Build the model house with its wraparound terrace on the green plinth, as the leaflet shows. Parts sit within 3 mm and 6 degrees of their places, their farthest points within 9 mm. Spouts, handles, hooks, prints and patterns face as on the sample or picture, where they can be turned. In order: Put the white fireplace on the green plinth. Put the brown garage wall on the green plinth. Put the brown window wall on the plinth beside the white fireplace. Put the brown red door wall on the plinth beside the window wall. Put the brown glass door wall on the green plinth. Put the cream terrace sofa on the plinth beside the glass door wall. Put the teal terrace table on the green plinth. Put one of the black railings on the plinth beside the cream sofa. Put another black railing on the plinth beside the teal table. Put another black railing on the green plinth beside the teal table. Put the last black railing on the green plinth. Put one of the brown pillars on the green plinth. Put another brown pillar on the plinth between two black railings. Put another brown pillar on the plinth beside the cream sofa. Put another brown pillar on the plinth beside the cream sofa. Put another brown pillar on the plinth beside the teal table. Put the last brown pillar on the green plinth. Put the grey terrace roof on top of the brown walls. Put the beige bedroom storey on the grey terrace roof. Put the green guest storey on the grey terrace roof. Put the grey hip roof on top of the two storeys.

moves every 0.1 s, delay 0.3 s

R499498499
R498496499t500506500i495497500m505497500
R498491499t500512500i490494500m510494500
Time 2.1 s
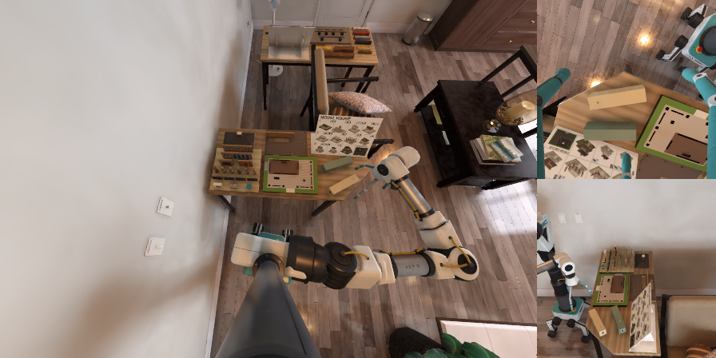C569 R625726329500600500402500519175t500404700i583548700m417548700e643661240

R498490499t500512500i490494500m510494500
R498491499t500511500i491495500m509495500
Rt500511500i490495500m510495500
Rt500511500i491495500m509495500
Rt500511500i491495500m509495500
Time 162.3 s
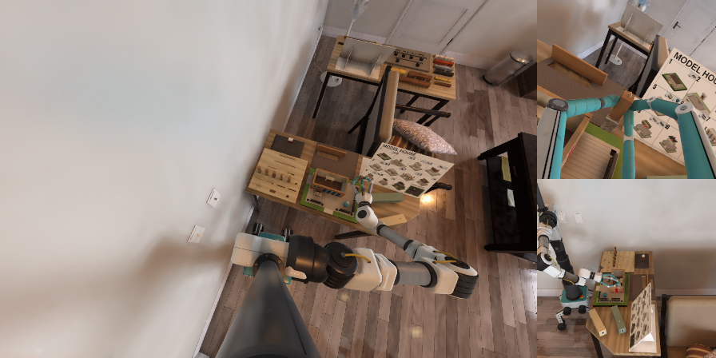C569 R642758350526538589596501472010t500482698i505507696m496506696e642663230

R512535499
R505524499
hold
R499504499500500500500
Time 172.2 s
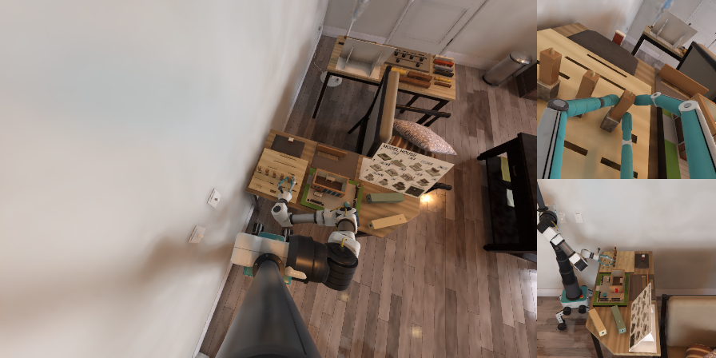C569 R535787360530538587595500467023t500481699i515509699m486509699e594724284

R498498500t500518495i491489496m509490496
R498493500i494489497m507489497
R499487500i494488497m506489497
R499477499t500516495i494487496m506488496e507492505
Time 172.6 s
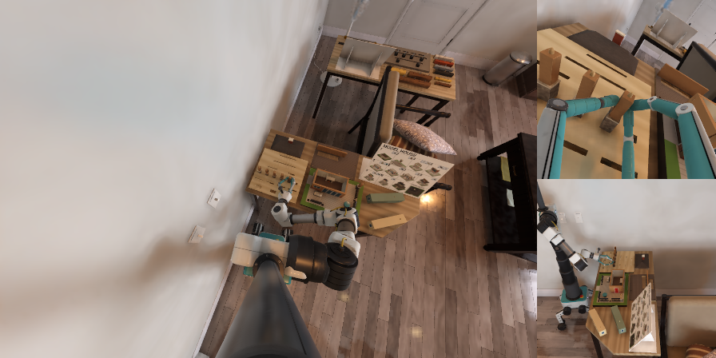C569 R535787360530538587595500467011t500482698i505507696m495507696e594724283

R499472499
R499476499t500516495i496487496m504488496
hold
R499492499t500516495i497487497m503488497
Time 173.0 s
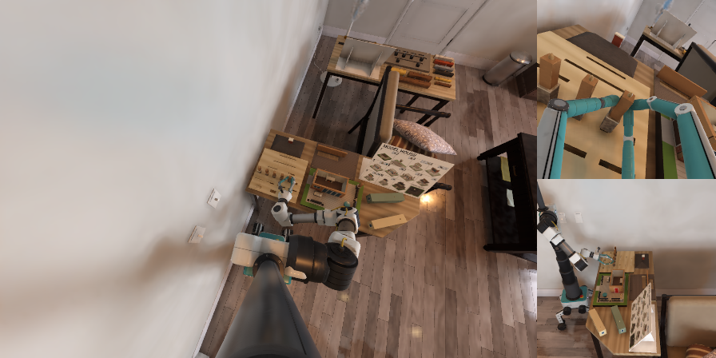C569 R535783360530538587594500467011t500482699i505507697m495506697e595723285

hold
Ri498487497m502488498
hold
R499497499i499487497m501488497
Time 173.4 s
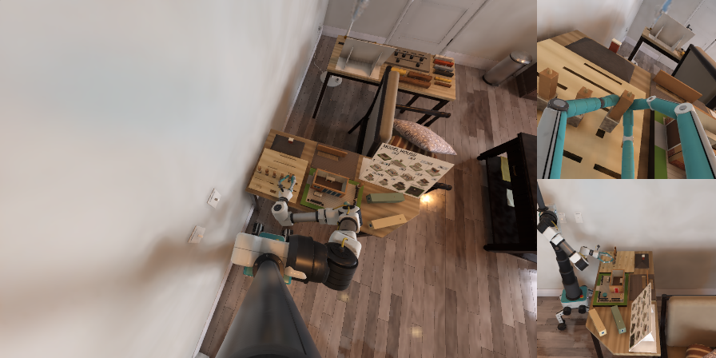C569 R535778360530538587595500467011t500481699i506506697m495506697e596721285

R500488499i500487497m500488497
R503475498
R513459495
R525448491
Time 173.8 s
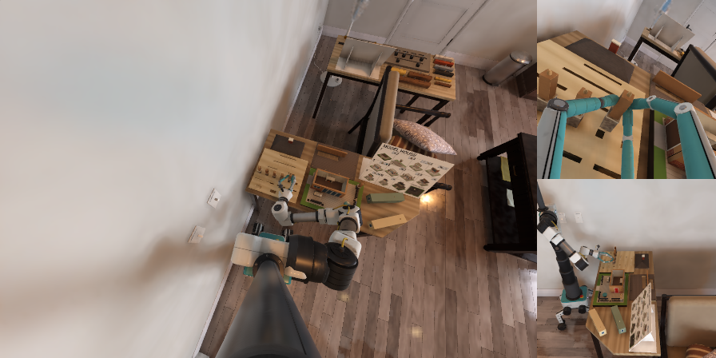C569 R535778360530538587595500467011t500481699i506505697m494505697e596721285

R541448486t500519494i498486497m501487498
R554455481
R564466478
R569476475501499500500e562452455
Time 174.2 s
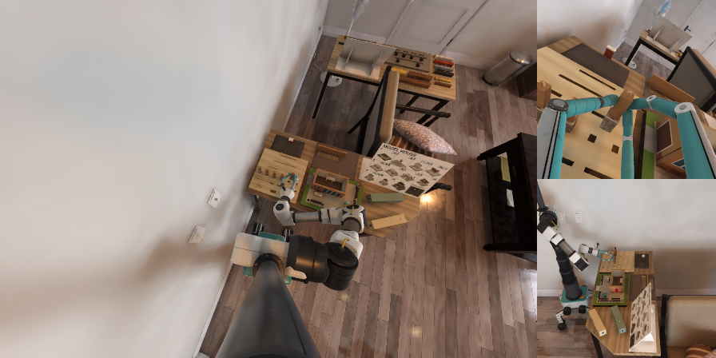C569 R539766359530538587595500467011t500481699i506505697m494505697e605715284

R572485475t500518494i499487497m500488497
R573490475t500517494i500488497
R573494474i500488498m499489498
R573495474m499488498
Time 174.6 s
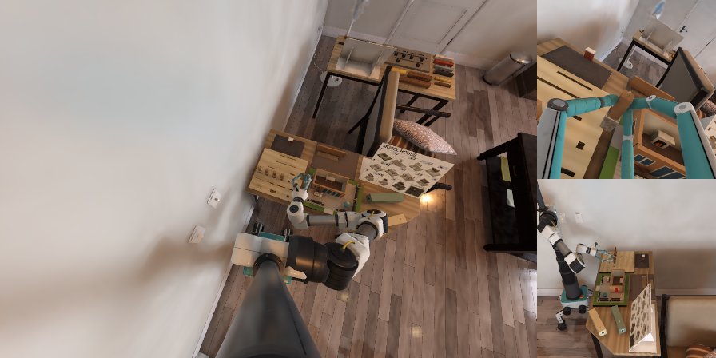C569 R558756353529538588595500468011t500481699i506505697m494505697e624702272

R574496474t500520493i498486497m501487497
R574496474500499500500m502486497
R574497474
R574497473m501486497
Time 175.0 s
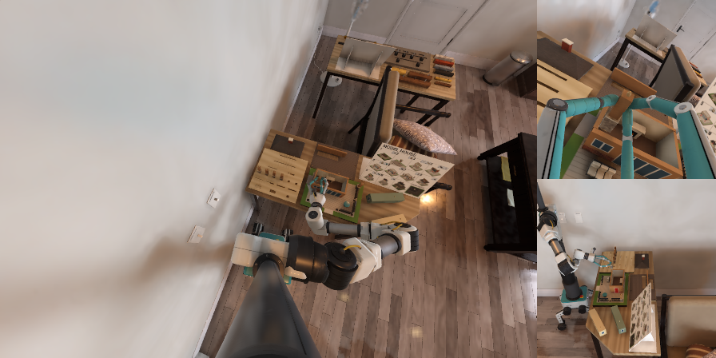C569 R581754346529538588595501468011t500480699i506505697m494505697e637686253

R574497474500499500500
R573498474
R572502475500499500500
R569508476
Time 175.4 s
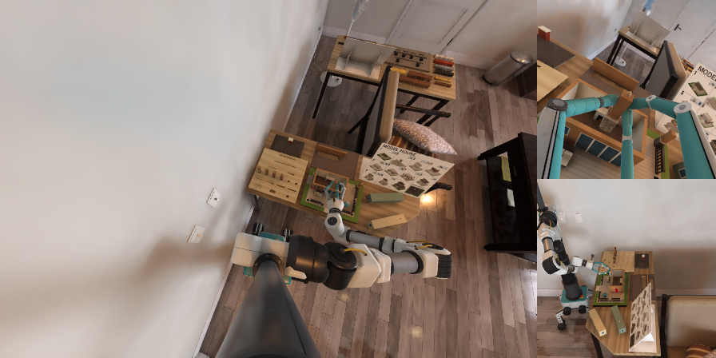C569 R604754338528538588595501469011t500480699i506505697m494505697e642670233

R565516477
R559524479
R549534482
R538541486
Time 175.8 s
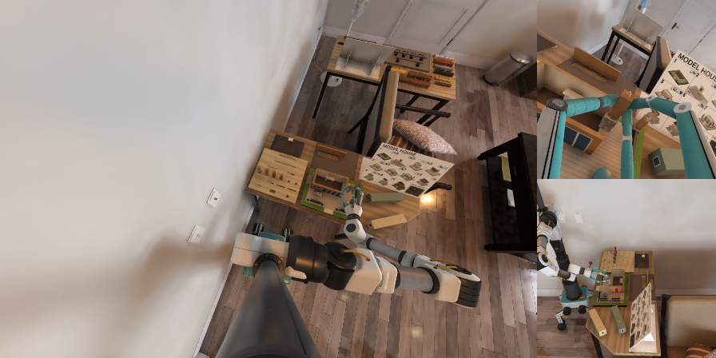C569 R626755331527538589595501470011t500480699i506505697m494505697e642659221

R525543491
R514539495
R505527498
R501514499500500500500
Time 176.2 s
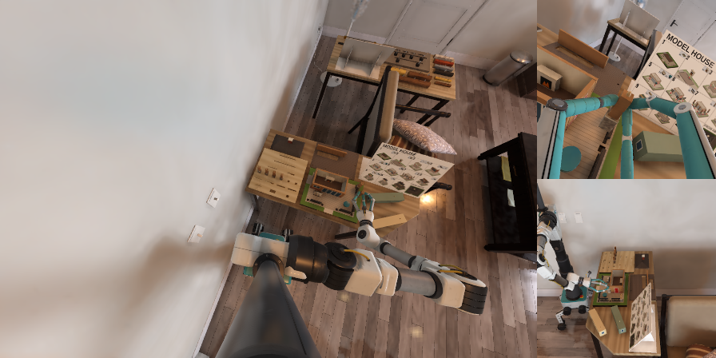C569 R642767326527538589596501470011t500480699i506505697m494505697e642661223

hold
hold
hold
hold
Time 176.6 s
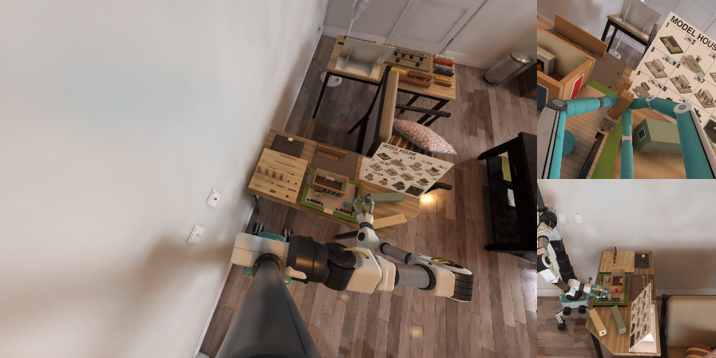C569 R644774325527538589596501471011t500480699i506505697m494505697e642666227

R499501499499499499500
R500505499498499498500e501501507
R500514499e500508513
R499520500
R499520500
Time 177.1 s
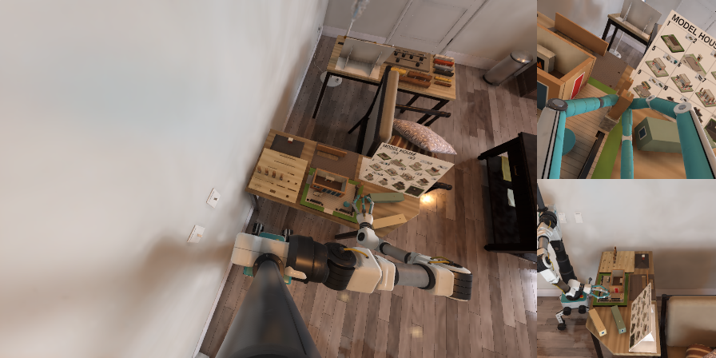C569 R644775325526538589596501471011t500480699i506505697m494505697e642666227

R498515499
R498509499
R499505499
R499503500
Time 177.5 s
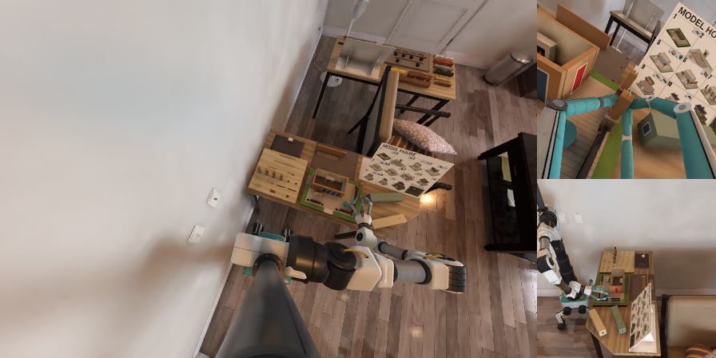C569 R644781325526539588596499472011t500480699i506505697m494505697e641670232

R499503500t500529488i494484495m505484495
R498505499500502500500t500539482i482477487m517478488
R497507499500505500500t500541481i480475486m518476487
R497508499t500534485
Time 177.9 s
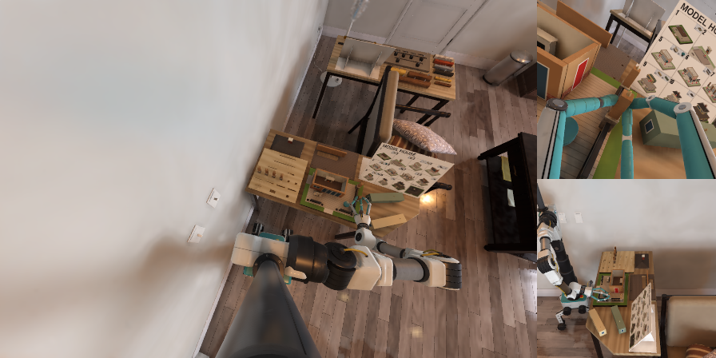C569 R645783325527538588596499471010t500481698i506505697m494505697e641671233

R498508499m517474487
hold
R499505499499501500500i482474486m515474487
hold
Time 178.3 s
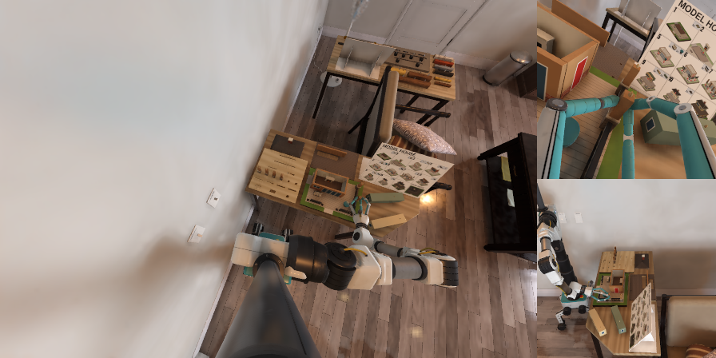C569 R645784325530538587595500468009t500482697i506505697m496505697e641673235

Rt500535485i483474486m513474488
hold
hold
R499501499i484474487m512474489
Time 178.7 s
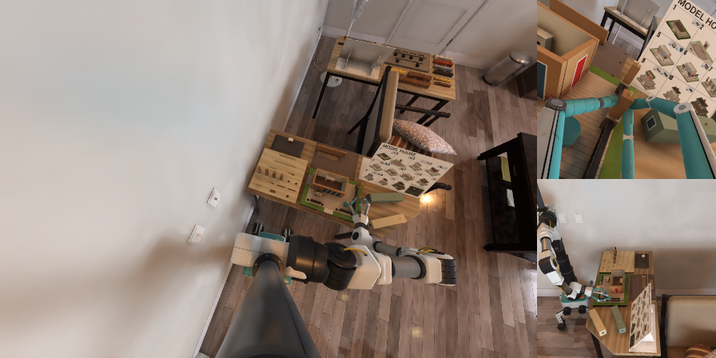C569 R645785326531538587594500467009t500482697i506505697m496505696e642674235

R499499500500500500500t500527490i485486492m512486493
Rt500509497i496493498m503493498
R499499500t500499500i501500500m499500500
Rt500498500m499500500
Rt500499500i502500500m498500500
Rt500499500i502500500m498500500
Rt500495500i508503500m492503500
Rt500487501i518509501m480509502
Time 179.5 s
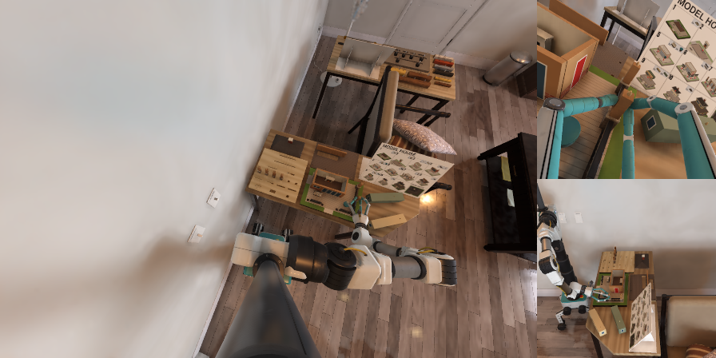C569 R645785325531538587594500467013t500479698i507506697m495506697e641674235

Rt500490501i516508502m482508502
Rt500496501i509504502m489504502
Rt500502501m497501501
Rt500503500
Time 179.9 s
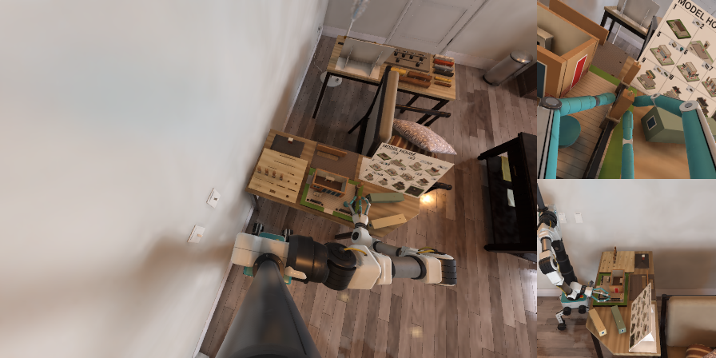C569 R644785325531538587594500467045t500467699i523514698m478514699e641674235

Rt500503500
hold
hold
hold
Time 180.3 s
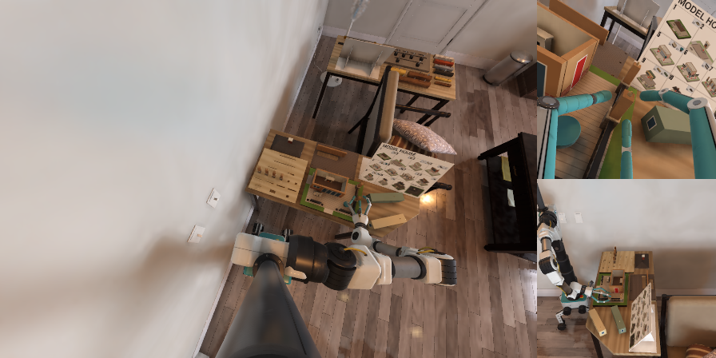C569 R644785325531538587594500467046t500470699i525514700m474515699e641674235

R496494491
R493489483
R491484480
R488482483t500502500i498499500m502499500
R478484494t500503500i494497499m505497499
R464488505t500501500i499500500m501499500
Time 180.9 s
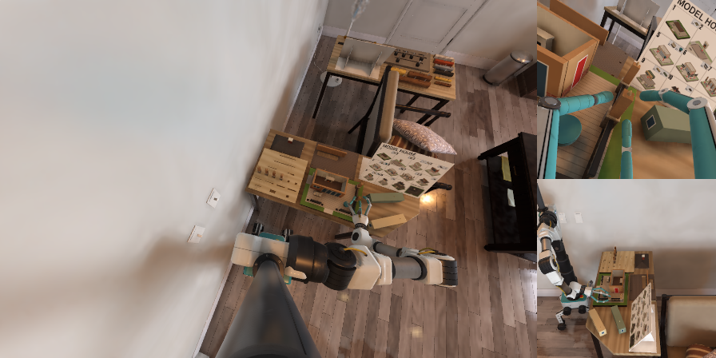C569 R643783322531538587594500467046t500471699i525514700m474515699e641672232

R448492514
R436495519
R428497522
R425498523
